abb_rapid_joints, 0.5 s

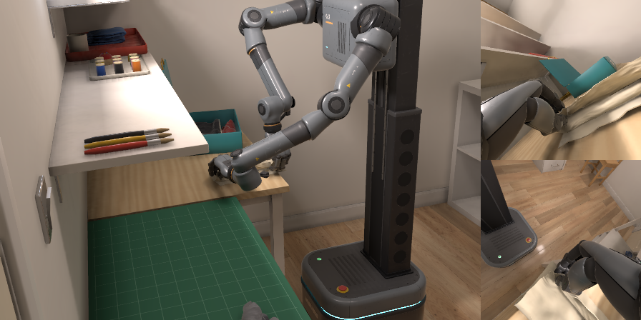R joints 89 16 -123 101 77 -31 0, 381 41 810, 13 -44 -89, -26 85 -46, 0, tips 15 42 122, 24 56 124, 6 58 125, -13 55 121. L joints 32 14 -12 39 112 -66 -109, 596 47 811, 21 -68 -71, -22 67 -71, 0, tips 18 -43 122, 24 -57 125, 6 -56 124, -13 -55 121. Torso joints 756. Base. Camera 957 1779 1581, -23 -90 -38, -96 27 -6
T_ROB_R: MoveAbsJ [89.4,16.4,-122.9,100.6,76.8,-31.5,0.2], vmax, fine, tool0;
T_ROB_R: g_MoveTo 0.0;
T_ROB_R: Set_thumb [14.6,42.5,122.1];
T_ROB_R: Set_index [24.3,55.6,124.3];
T_ROB_R: Set_middle [5.6,58.0,125.1];
T_ROB_R: Set_ring [-13.3,55.0,120.8];
T_ROB_L: MoveAbsJ [32.5,13.8,-12.4,39.4,112.4,-66.1,-108.9], vmax, fine, tool0;
T_ROB_L: g_MoveTo 0.0;
T_ROB_L: Set_thumb [17.6,-42.7,121.7];
T_ROB_L: Set_index [24.4,-57.0,124.5];
T_ROB_L: Set_middle [5.6,-55.7,124.3];
T_ROB_L: Set_ring [-13.3,-54.6,120.9];
Set_torso [756.0];
Set_base [0.0,0.0,0.0];

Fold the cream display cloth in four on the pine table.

T_ROB_R: MoveAbsJ [89.4,16.5,-122.9,100.7,77.0,-31.4,0.1], vmax, fine, tool0;
T_ROB_R: g_MoveTo 11.2;
T_ROB_R: Set_thumb [17.3,33.1,123.5];
T_ROB_R: Set_index [24.4,61.0,124.7];
T_ROB_R: Set_middle [5.6,60.3,124.9];
T_ROB_R: Set_ring [-13.5,60.8,120.8];
T_ROB_L: MoveAbsJ [32.7,13.8,-12.3,39.0,112.5,-66.2,-109.0], vmax, fine, tool0;
T_ROB_L: g_MoveTo 11.2;
T_ROB_L: Set_thumb [16.8,-32.6,124.1];
T_ROB_L: Set_index [24.5,-60.6,124.9];
T_ROB_L: Set_middle [5.6,-60.4,125.1];
T_ROB_L: Set_ring [-13.5,-60.7,121.0];
